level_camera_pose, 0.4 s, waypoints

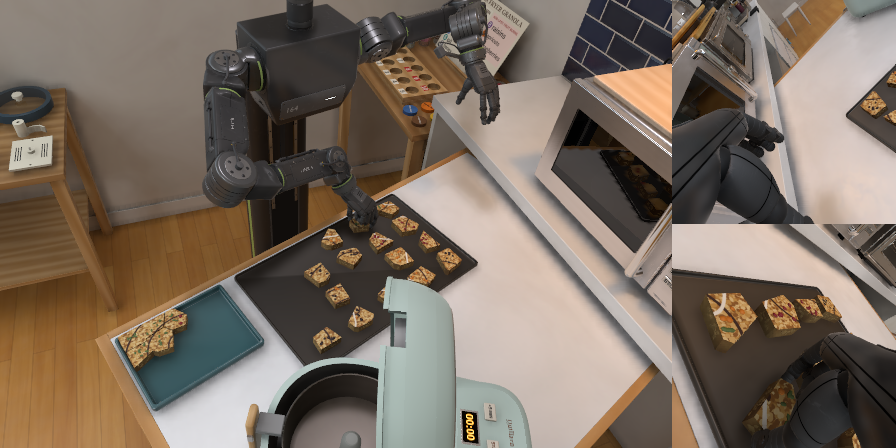R 116 966 977, 0 100 -1, 92 0 -40, 31, tips 13 8 105, 13 67 105, 5 37 61, -9 34 54, -18 33 49. L 376 695 1110, -1 100 -1, -53 0 85, 81, tips 13 10 103, 18 -89 104, 3 -90 105, -11 -90 102, -24 -88 86. Base. Camera 991, 3 71 71, 100 -5 0
R529742494500600499592500460031t500500500i500500500m500500500r500500500l500500500 L594674528499600499447500585081t500500500i500500500m500500500r500500500l500500500 B500500500

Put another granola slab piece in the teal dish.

R528736493500600499591500459016t500508499i500492499m500500496r500500497l501500497 L594674527
